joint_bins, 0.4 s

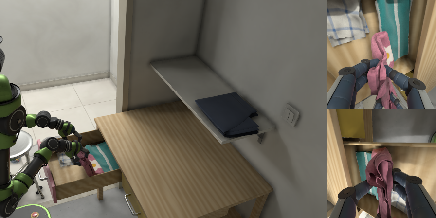R joints -44 -21 121 131 50 54, 420 -38 779, 45 4 -89, -89 -8 -45, 2, tips 0 -10 144, 12 10 146, -12 10 145. L joints -15 -28 125 16 -30 171, 421 88 779, 39 -27 -88, 85 -26 46, 3, tips 0 8 142, 12 -12 146, -12 -11 145. Torso joints 547. Base. Camera 53 -1356 2104, 43 69 -58, 88 -46 10

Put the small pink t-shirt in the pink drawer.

120 123 122 124 132 140 0 128 128 128 128 128 128 128 128 128 126 124 123 127 126 133 0 128 128 128 128 128 128 128 128 128 128 128 128 128
